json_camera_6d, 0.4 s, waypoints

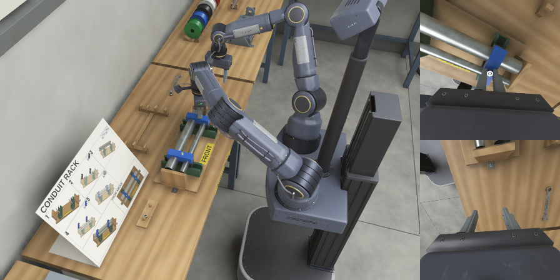R 35 -277 1758, -1 69 72, -94 -25 23, 56. L -43 -109 1651, -2 69 72, -6 -72 69, 12. Base. Camera 1245, 1 -69 -73
{"right": {"position": [0.035, -0.277, 1.758], "rotation": [-0.343, 0.677, -0.651, -0.939, -0.255, 0.230], "gripper": 0.056}, "left": {"position": [-0.043, -0.109, 1.651], "rotation": [-0.998, 0.033, -0.055, -0.062, -0.723, 0.688], "gripper": 0.012}, "base": [0.000, 0.000, 0.000]}

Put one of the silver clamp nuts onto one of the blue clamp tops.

{"right": {"position": [0.036, -0.278, 1.758], "rotation": [-0.357, 0.677, -0.644, -0.934, -0.267, 0.237], "gripper": 0.056}, "left": {"position": [-0.043, -0.108, 1.652], "rotation": [-0.998, 0.042, -0.052, -0.066, -0.726, 0.685], "gripper": 0.040}, "base": [0.000, 0.000, 0.000]}
